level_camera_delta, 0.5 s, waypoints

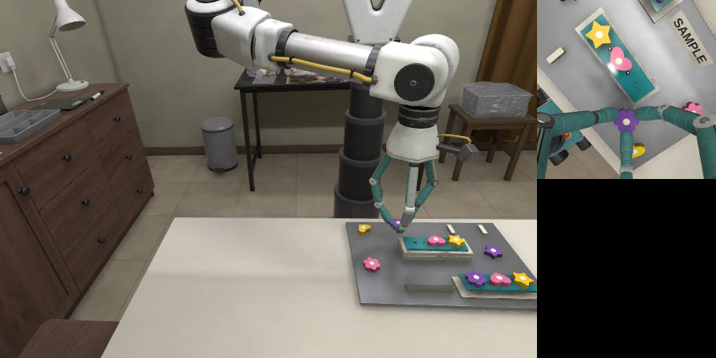R 226 410 498, 0 100 0, -95 0 -31, 21, tips 0 -17 199, 14 8 199, -15 8 199. Camera 467, -3 52 86, 100 6 0

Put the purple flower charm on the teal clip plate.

R521498468501433501485t500507498i490494496m510494496
